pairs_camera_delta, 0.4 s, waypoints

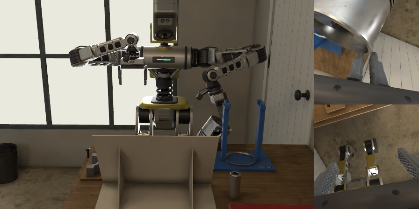R -118 -108 1829, 0 95 30, -100 -2 5, 110. L 313 62 1779, 31 94 12, -5 -11 99, 12. Base. Camera 737, 0 -95 -30

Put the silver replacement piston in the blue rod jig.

R: position x=+0 y=+0 z=+0 | L: position x=-41 y=+3 z=+22 rotation rx=+2.4 ry=+0.9 rz=+9.2 grip=-12
